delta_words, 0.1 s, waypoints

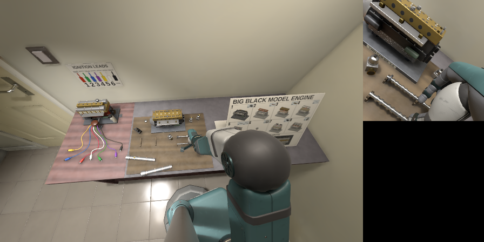R 50 750 293, -11 99 0, -6 0 100, 11, tips 15 28 125, 15 66 126, 6 43 74. Base. Head 70 60. Camera 1709, 0 87 50, 100 0 0

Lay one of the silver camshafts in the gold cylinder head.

R down 30 tipaway 0 close 1t500500500i500500500m500500501 B501500500 E499500
